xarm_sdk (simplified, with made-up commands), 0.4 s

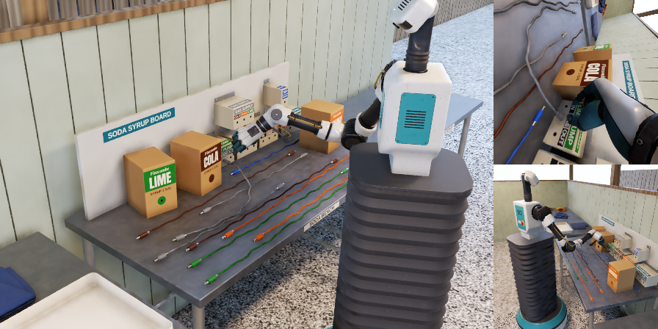R 581 -378 122, 55 -31 -77, 50 87 1, 11, tips 15 28 125, 15 65 126, 6 44 74, -10 40 66, -21 39 59. Base. Camera 210 1594 1053, 15 -88 -44, -98 -17 1
arm.set_servo_cartesian([580.7, -377.8, 122.5, 179.6, 39.4, 149.8])
arm.set_gripper_position(95)
arm.move_thumb(15.1, 28.3, 124.8)
arm.move_index(15.3, 64.6, 125.5)
arm.move_middle(6.4, 43.6, 73.8)
arm.move_ring(-9.7, 40.4, 66.2)
arm.move_little(-21.1, 39.2, 59.4)
base.move(0.0, 0.0, 0.0)

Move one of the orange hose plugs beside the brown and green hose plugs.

arm.set_servo_cartesian([581.8, -377.2, 122.0, 179.6, 39.4, 149.8])
arm.move_index(14.4, 64.7, 125.4)
arm.move_middle(6.1, 43.7, 73.4)
arm.move_ring(-9.8, 40.5, 66.2)
arm.move_little(-20.8, 39.1, 59.5)
base.move(-25.5, -14.2, 0.0)
